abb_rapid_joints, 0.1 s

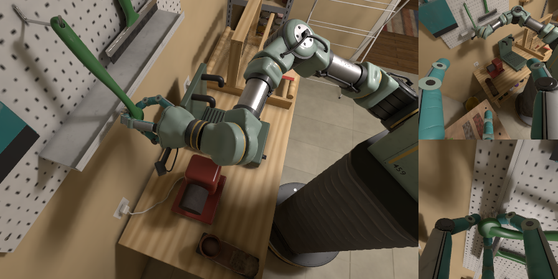R joints 121 32 -122 80 73 -106 148, 714 -409 637, 63 -75 -21, -8 -33 94, 34, tips 0 -24 145, 22 13 144, -22 12 145. L joints 111 53 -35 86 -96 123 -122, 397 247 820, 30 -83 -48, -87 -44 22, 142, tips 0 82 147, 71 -41 147, -71 -41 147. Torso joints 499. Camera 692 -81 1046, -22 -43 -87, -90 44 1
T_ROB_R: MoveAbsJ [120.6,31.5,-121.7,79.8,73.3,-106.0,147.6], vmax, fine, tool0;
T_ROB_R: g_MoveTo 34.1;
T_ROB_R: Set_thumb [0.0,-24.5,145.4];
T_ROB_R: Set_index [21.9,12.6,143.9];
T_ROB_R: Set_middle [-22.4,12.2,144.7];
T_ROB_L: MoveAbsJ [110.7,52.9,-35.4,85.7,-96.2,122.5,-122.5], vmax, fine, tool0;
T_ROB_L: g_MoveTo 142.1;
T_ROB_L: Set_thumb [0.0,82.0,146.6];
T_ROB_L: Set_index [71.1,-41.1,146.5];
T_ROB_L: Set_middle [-71.1,-41.0,146.5];
Set_torso [499.0];

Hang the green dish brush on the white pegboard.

T_ROB_R: MoveAbsJ [120.6,31.5,-121.4,79.6,73.7,-105.8,147.1], vmax, fine, tool0;
T_ROB_R: g_MoveTo 19.0;
T_ROB_R: Set_thumb [0.0,-13.3,140.2];
T_ROB_R: Set_index [-2.6,4.6,131.5];
T_ROB_R: Set_middle [3.1,5.8,132.2];
